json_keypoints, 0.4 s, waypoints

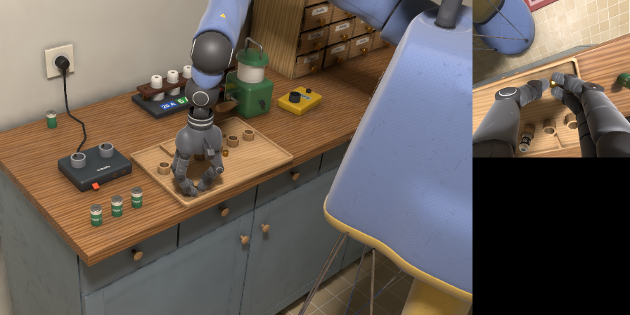R 473 226 889, 0 -1 -100, 61 79 -1, 3, tips 0 -15 177, 15 10 178, -15 11 178. Camera -201 1221 1817, 41 -71 -57, -83 -55 9
{"arm": {"points": [473.3, 226.7, 1008.9, 466.2, 217.1, 888.9, 480.0, 235.1, 888.8], "thumb": [0.0, -14.8, 177.0], "index": [15.2, 10.2, 178.1], "middle": [-15.2, 10.6, 178.0]}}

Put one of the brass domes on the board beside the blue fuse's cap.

{"arm": {"points": [473.2, 227.5, 1011.4, 467.2, 219.1, 891.4, 479.6, 234.8, 891.4], "thumb": [0.0, -10.1, 175.2], "index": [15.2, 7.2, 177.1], "middle": [-15.2, 8.5, 177.0]}}
